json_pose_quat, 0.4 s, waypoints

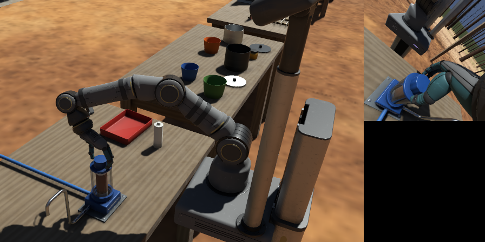R 448 167 194, -1 0 -100, -98 19 1, 57, tips 13 4 104, 18 75 105, 3 74 105. Base. Camera -116 993 1003, 28 -79 -55, -92 -38 7
{"arm": {"position": [0.448, 0.167, 0.194], "rotation": [0.004, 0.638, -0.770, 0.000], "gripper": 0.057, "thumb": [0.013, 0.004, 0.104], "index": [0.018, 0.075, 0.105], "middle": [0.003, 0.074, 0.105]}, "base": [0.000, 0.000, 0.000]}

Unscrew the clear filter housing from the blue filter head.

{"arm": {"position": [0.448, 0.168, 0.194], "rotation": [0.001, 0.442, -0.897, 0.000], "gripper": 0.055, "thumb": [0.013, 0.005, 0.104], "index": [0.018, 0.073, 0.105], "middle": [0.004, 0.073, 0.105]}}
